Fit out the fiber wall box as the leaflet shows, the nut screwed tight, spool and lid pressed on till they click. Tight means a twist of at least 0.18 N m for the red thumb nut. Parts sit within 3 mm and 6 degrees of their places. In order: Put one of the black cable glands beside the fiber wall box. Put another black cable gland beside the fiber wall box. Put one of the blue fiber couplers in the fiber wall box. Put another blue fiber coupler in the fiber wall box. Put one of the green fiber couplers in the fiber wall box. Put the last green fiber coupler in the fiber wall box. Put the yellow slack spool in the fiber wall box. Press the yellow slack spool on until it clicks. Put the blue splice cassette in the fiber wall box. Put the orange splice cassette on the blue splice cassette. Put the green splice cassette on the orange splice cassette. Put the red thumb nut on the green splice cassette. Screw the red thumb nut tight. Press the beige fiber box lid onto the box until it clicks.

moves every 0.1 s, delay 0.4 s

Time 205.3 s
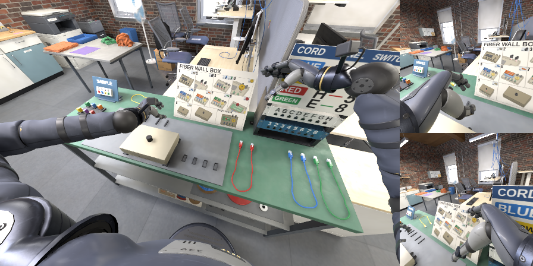C550 R557557356429565527509470595096t515488623i521606624m504606625r487607622l472604602e623582264 L457601370545577545540528413042t515482624i524425625m507425625r490460566l479461559e376558288

hold
hold
hold
hold
hold
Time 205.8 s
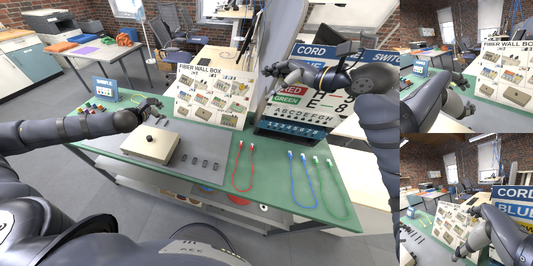C550 R557557356429565527509470595096t515488623i521606624m504606625r487607622l472604602e622582264 L457601370545577545540528413042t515482624i524425625m507425625r490460566l479461559e376558288

done
